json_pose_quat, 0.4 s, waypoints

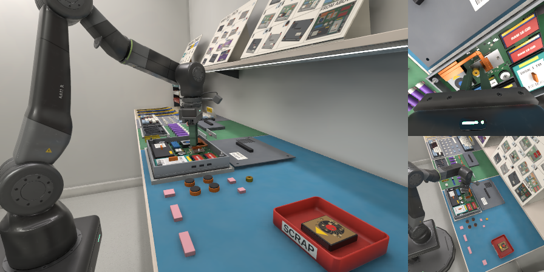R 497 150 49, 0 0 -100, -45 -89 0, 16. Base. Camera 322 -582 256, 27 93 -24, 96 -29 -3
{"arm": {"position": [0.497, 0.150, 0.049], "rotation": [0.001, 0.973, -0.232, 0.000], "gripper": 0.016}, "base": [0.000, 0.000, 0.000]}

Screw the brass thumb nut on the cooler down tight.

{"arm": {"position": [0.497, 0.150, 0.048], "rotation": [0.001, 0.749, -0.662, -0.001], "gripper": 0.012}}
